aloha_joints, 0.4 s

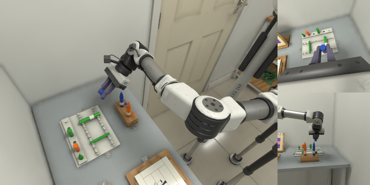R joints 25 100 97 92 127 91 -101, 578 -571 160, 70 -23 -67, -30 -95 1, 18. Torso joints 608. Base. Camera 865 -164 739, -51 -39 -76, -65 76 5
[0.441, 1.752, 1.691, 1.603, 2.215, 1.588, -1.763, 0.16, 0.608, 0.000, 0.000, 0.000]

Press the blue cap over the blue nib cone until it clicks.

[0.427, 1.801, 1.626, 1.807, 2.141, 1.750, -1.886, 0.00, 0.608, 0.000, 0.000, 0.000]
